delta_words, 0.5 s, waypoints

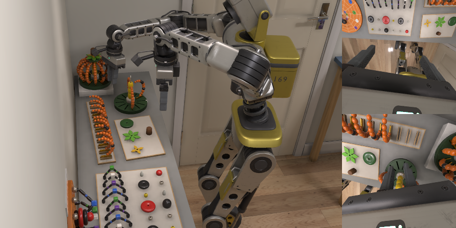R -204 1006 1584, -8 99 -12, -64 4 77, 23. L 13 752 1106, 0 100 0, -2 0 100, 110. Base. Camera 1160, 3 60 80, 100 -5 0

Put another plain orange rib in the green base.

R left 37 down 21 near 63 tipnear 1 cw 25 L right 0 B500500500
